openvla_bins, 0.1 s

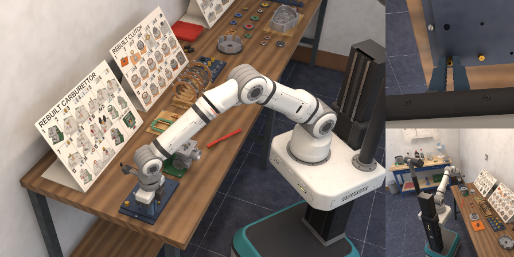R -133 265 1564, 0 75 66, 42 -60 69, 9. Base. Camera 2119, 0 -75 -66

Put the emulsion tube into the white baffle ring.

128 128 128 128 128 128 13 128 128 128
